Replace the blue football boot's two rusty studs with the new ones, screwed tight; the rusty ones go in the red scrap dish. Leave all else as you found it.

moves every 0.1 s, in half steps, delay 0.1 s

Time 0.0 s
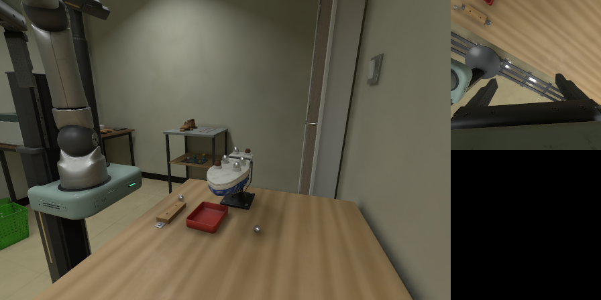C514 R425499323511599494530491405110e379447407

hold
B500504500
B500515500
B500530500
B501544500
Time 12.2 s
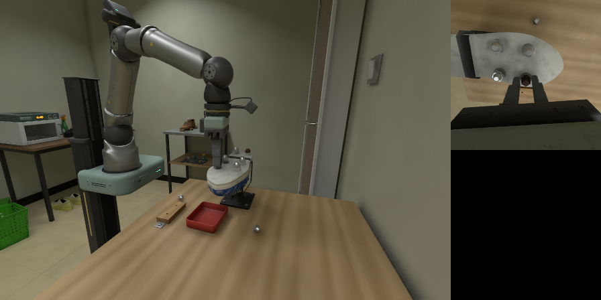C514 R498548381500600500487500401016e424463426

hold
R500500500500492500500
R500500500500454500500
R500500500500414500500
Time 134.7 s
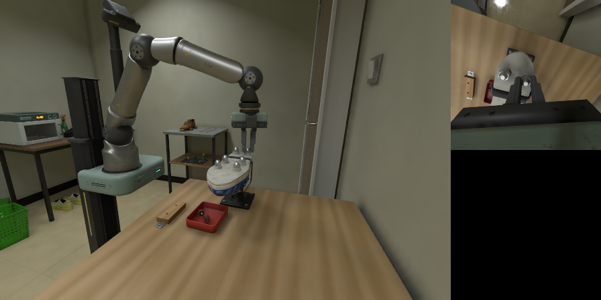C514 R522548416500600500600500498016e436467432

R500500500500574500500
R500500500500546500500
R500500500500532500500
R500500500500530500500
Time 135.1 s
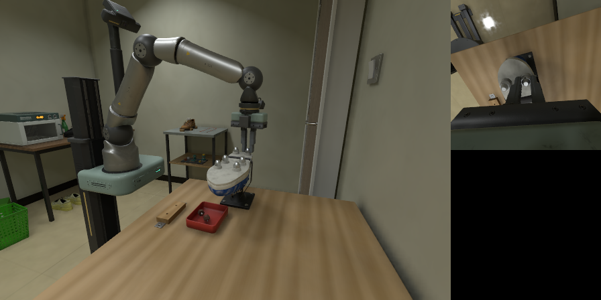C514 R522548416500600500587500450016e437466436

R500500500501528502500
R500500500500528500500
R500500500500530500500
R500500500500530500500e502500499
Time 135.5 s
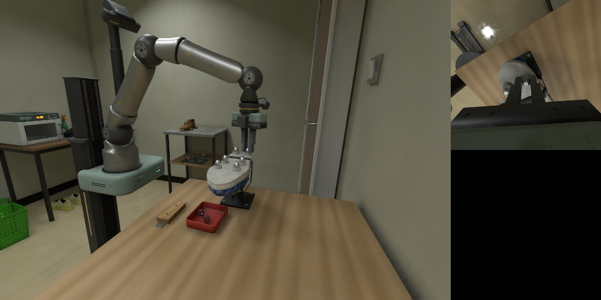C514 R522548416500600500574500433016e438465438

R500500500500530500500
R500500500500528500500
R500500500500500500500
hold
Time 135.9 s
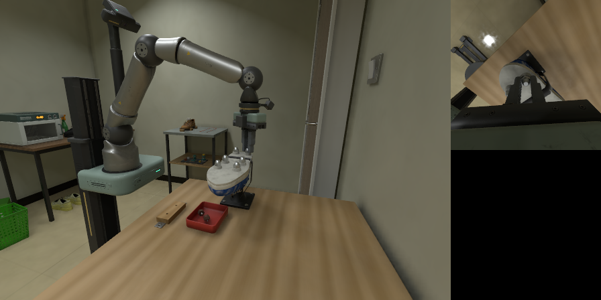C514 R522548416500600500561500421017e438465438

hold
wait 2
R500500500500500500514
hold
hold
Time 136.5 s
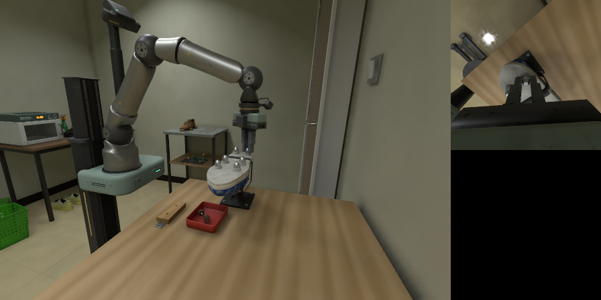C514 R522548416500600500565500424024e438465438

hold
hold
R500486500
R500462500500500500540
R489440505496494491540
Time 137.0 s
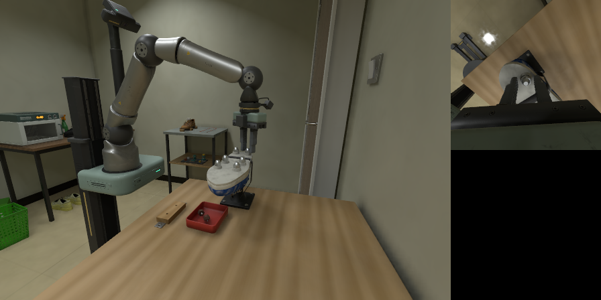C514 R522547416500600500564500424030e438465438

R472430510490484475540
R454428515484476463517
R445432519477472457500
R449450518478474462500
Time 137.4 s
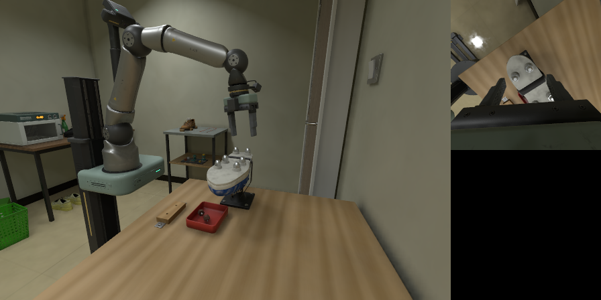C514 R517533418517598494571483432077e422455446

R462474515483482473500
R480494507492492486500
R492498503
R499500498500500500500
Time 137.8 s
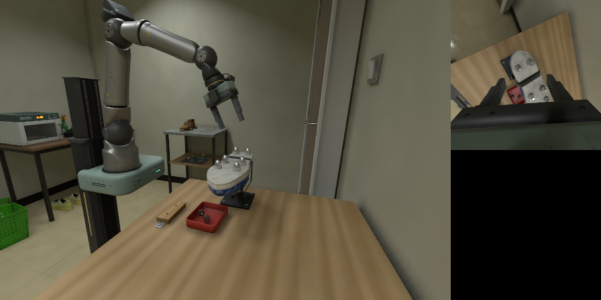C514 R508526421539591485573459445077e403447457

hold
R500500500
hold
hold
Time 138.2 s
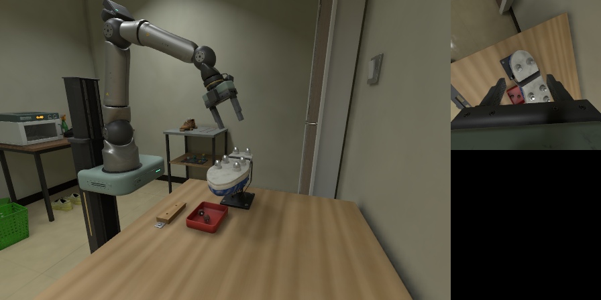C514 R508526421540591485573459445077e403447457

hold
hold
hold
hold
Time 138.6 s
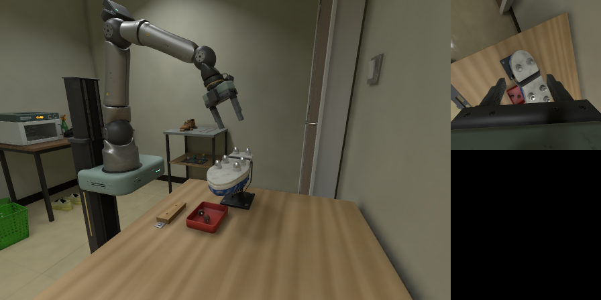C514 R508526421539591485573459445077e403447457

done
